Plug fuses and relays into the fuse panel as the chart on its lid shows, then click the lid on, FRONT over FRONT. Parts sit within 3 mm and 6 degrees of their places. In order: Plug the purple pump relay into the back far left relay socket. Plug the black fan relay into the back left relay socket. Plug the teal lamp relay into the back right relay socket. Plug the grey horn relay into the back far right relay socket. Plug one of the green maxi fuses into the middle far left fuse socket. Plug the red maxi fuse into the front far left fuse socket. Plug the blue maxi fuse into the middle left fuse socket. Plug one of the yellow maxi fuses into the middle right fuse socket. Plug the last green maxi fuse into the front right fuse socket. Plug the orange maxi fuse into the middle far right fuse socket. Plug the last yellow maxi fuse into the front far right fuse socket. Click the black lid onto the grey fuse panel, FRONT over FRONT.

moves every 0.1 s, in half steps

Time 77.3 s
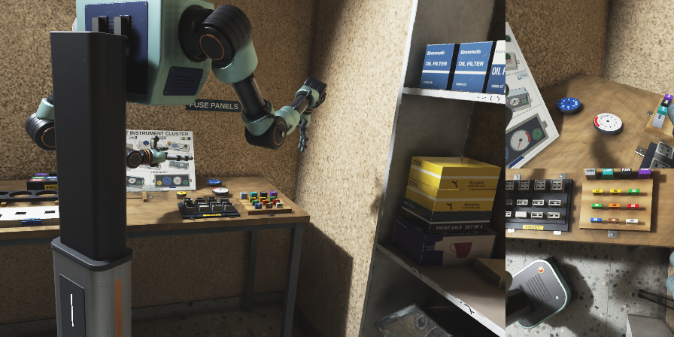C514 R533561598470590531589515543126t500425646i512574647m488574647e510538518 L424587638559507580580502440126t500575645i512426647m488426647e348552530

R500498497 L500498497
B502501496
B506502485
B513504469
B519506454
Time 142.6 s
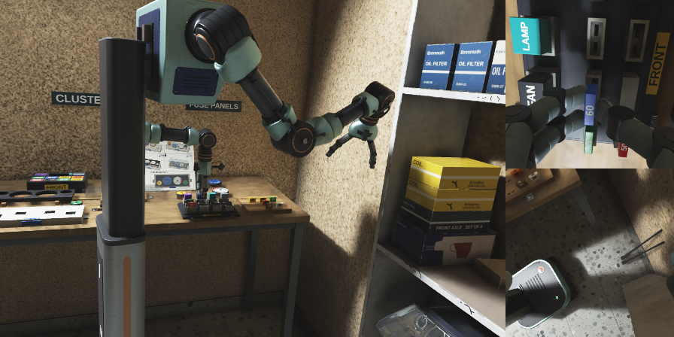C514 R585562561488590542599515497126t500425646i512574647m488574647e527538500 L455622618497600508531508405002t500510644i512491646m488491646e384550583

L498500499498500499500
L497504500494500498500
L499508502
L500510500
L501510498498500499500
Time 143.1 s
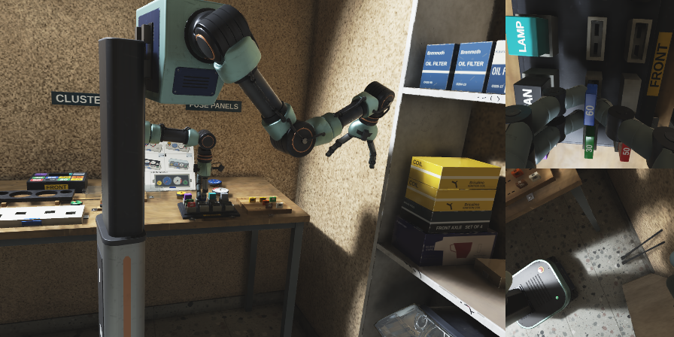C514 R585562561488590542599515497126t500425646i512574647m488574647e527538500 L455624618498600505532505405002t500510644i512491646m488491646e384550585

L500510497
L497510498
L497510498
L497514498t500464474i500533479m500531480
L498516499
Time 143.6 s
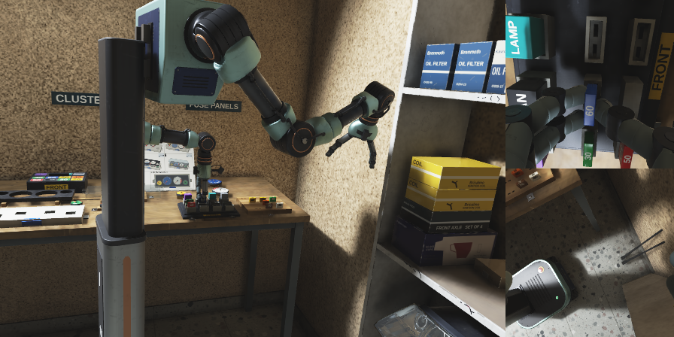C514 R585562560488590542599515497126t500425646i512574647m488574647e527538500 L455626618499600505532505405002t500510644i512491646m488491646e385550585

L498516499
L497518498
L497522498t500464473i500532480m500531481
L498526499
L500500503500500500500
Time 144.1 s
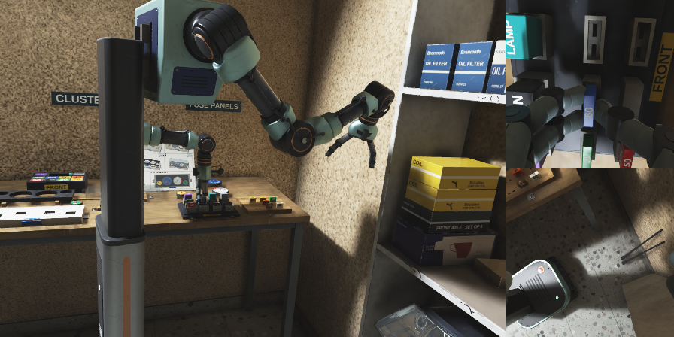C514 R585561560488590542599515497126t500425646i512574647m488574647e527538500 L455627618499600505532505405001t500509643i512491646m488491646e386551584

L499498502
hold
L500496500500500500500
hold
hold
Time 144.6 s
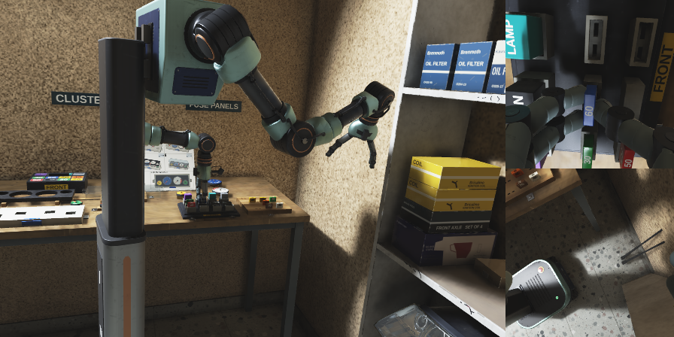C514 R585561560488590542599515497126t500425646i512574647m488574647e527538500 L455627618499600505532505405002t500510643i512491646m488491646e385551584

hold
L498498499
L498502499
L498506499
L498510499
L498514499
L498518499
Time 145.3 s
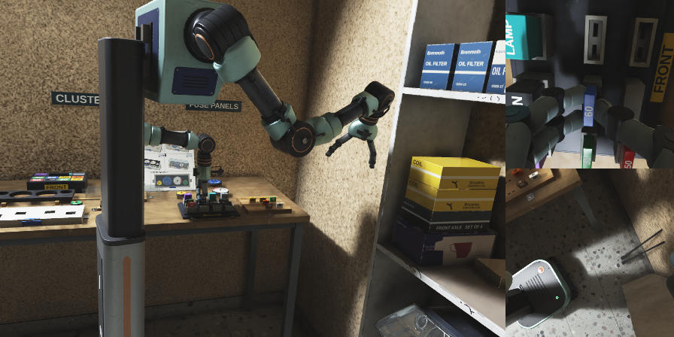C514 R585561560488590542599515497126t500425646i512574647m488574647e527538500 L455627618499600505532506405001t500509643i512491646m488491646e385551584

L498522499
L498524499
L497530500
L497534500
L499500502
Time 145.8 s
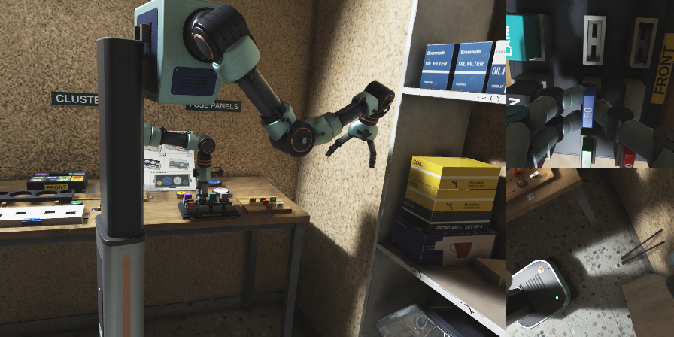C514 R585561560488590542599515497126t500425646i512574647m488574647e527538500 L455628618499600506532506405001t500509642i512490645m488490645e386551583

hold
hold
hold
hold
hold
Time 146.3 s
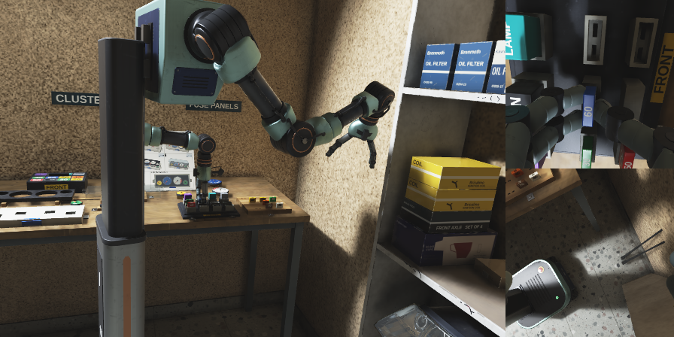C514 R585561560488590542599515497126t500425646i512574647m488574647e527538500 L455628618499600505532505405002t500509643i512490646m488490646e386551584

L498502499t500479488i500519491m500519491
L498504499t500498499i500502499m500502499
Lt500501500i500499500m500499500
Lt500502500i500498500m500498500
L498500499
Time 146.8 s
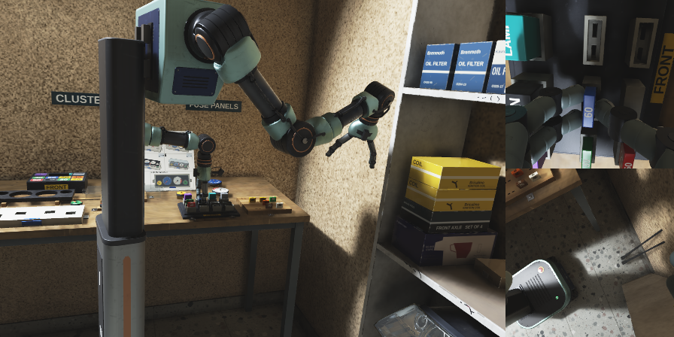C514 R585562560488590542599515497126t500425646i512574647m488574647e527538500 L455628618499600505532505405006t500512643i512488646m488488646e386551584

L497492500
L497470500
L502452501t500500499i500499500m500499500
L528452512498500499500
L557462527t500502501i500496500m500497500
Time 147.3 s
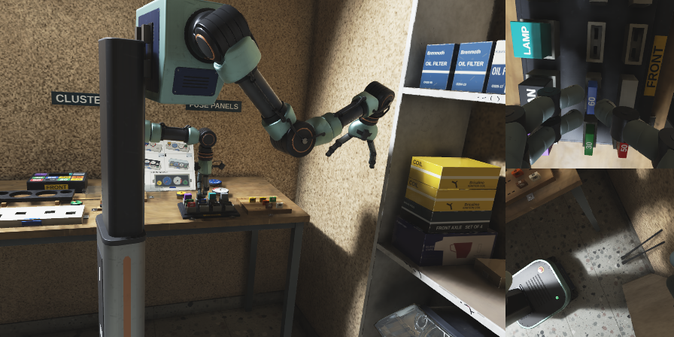C514 R585561561488590542599515497126t500425646i512574647m488574647e527538500 L457620619499600505532505405008t500512642i512487646m488487646e385550587

L581478542497500500500t500503502m500497500
L596492548497500500500t500504503m500497501
L602498549t500503502
L599498547498500499500t500502501
L599498550497500498500m500499500
